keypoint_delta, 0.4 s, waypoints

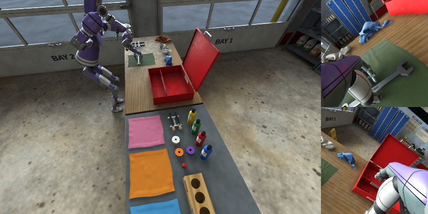R -304 469 1128, 0 100 0, 99 0 12, 96, tips 15 -12 123, 21 106 124, 4 106 125, -13 107 122. L -279 859 1477, 0 100 -1, -100 0 -9, 27, tips 15 -26 124, 21 -68 125, 4 -68 125, -12 -68 121. Base. Camera 1734, -1 76 64, 100 2 0

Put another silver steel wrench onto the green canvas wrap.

L500490501495500500504500501t500501500i500499500m500499500r500498500 B500500500
